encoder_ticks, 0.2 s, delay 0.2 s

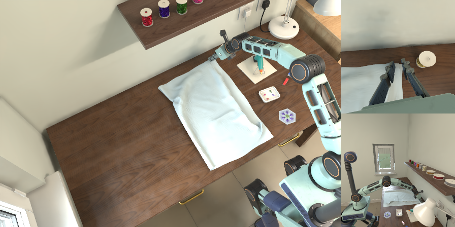R joints 8 58 15 63 -8 30 -10, 816 26 28, 51 12 -85, 21 -98 -1, 24. Torso joints 219. Camera 7 666 1285, 44 -19 -88, -49 -87 -5
2141,2708,2218,2759,1956,2386,1938,24,219

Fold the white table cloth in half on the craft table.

2152,2714,2222,2749,1956,2390,1926,24,219
